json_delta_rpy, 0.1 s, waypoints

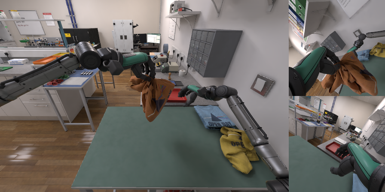R 646 -216 1089, 27 39 -88, 90 22 37, 49, tips 15 15 124, 21 79 125, 4 79 126, -12 80 122, -28 82 109. L 515 -21 1276, 33 -44 -83, -48 68 -55, 1, tips 14 -42 123, 20 -58 126, 5 -59 125, -12 -53 122, -28 -54 109. Base. Head 0 30. Camera 102 0 1448, 85 0 -52, 0 -100 0

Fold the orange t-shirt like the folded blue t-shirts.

{"right": {"position": {"x": -16.7, "y": 9.4, "z": 41.6}, "rotation": {"roll": 19.0, "pitch": 5.6, "yaw": -4.5}, "grip": 0.52, "thumb": {"thumb_x": 0.1, "thumb_y": -0.3, "thumb_z": 0.0}, "index": {"index_x": 0.0, "index_y": -0.2, "index_z": 0.0}, "middle": {"middle_x": 0.0, "middle_y": 0.1, "middle_z": 0.0}, "ring": {"ring_x": 0.0, "ring_y": 0.2, "ring_z": 0.0}, "little": {"little_x": 0.0, "little_y": 0.2, "little_z": 0.0}}, "left": {"position": {"x": -14.2, "y": 2.2, "z": -5.6}, "rotation": {"roll": 0.5, "pitch": 0.7, "yaw": -10.4}, "grip": 0.00, "thumb": {"thumb_x": 3.8, "thumb_y": -19.3, "thumb_z": -8.6}, "index": {"index_x": 0.0, "index_y": 14.6, "index_z": -5.5}, "middle": {"middle_x": 0.1, "middle_y": 6.5, "middle_z": -2.9}, "ring": {"ring_x": 0.1, "ring_y": -0.3, "ring_z": -0.2}, "little": {"little_x": 0.0, "little_y": 0.1, "little_z": 0.0}}, "base": {"forward": 0.4, "left": -0.4, "turn_left": 0.0}, "head": {"pan": 0.0, "tilt": 0.7}}
